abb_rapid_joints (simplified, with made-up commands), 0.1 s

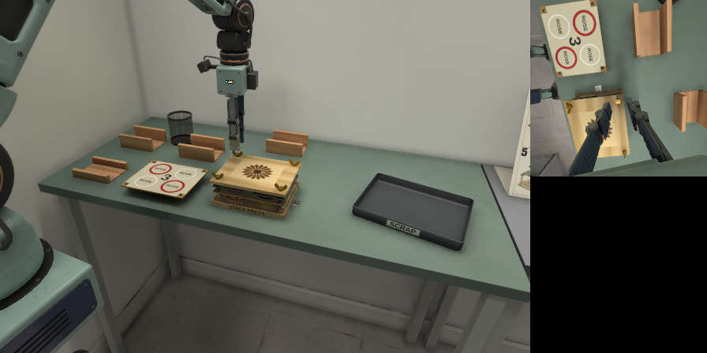R joints -5 38 -15 85 11 58 62, 586 -51 119, 0 0 -100, 97 25 0, 34. Torso joints 302. Base. Camera -114 -443 478, 79 35 -51, 41 -91 1
MoveAbsJ [-5.1,38.2,-15.3,85.2,11.1,58.1,62.4], v10, fine, tool0;
g_MoveTo 33.5;
Set_torso [302.0];
Set_base [0.0,0.0,0.0];

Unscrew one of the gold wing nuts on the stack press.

MoveAbsJ [-5.0,38.3,-15.2,85.4,11.1,57.8,62.3], v10, fine, tool0;
Set_base [-0.1,0.0,0.0];
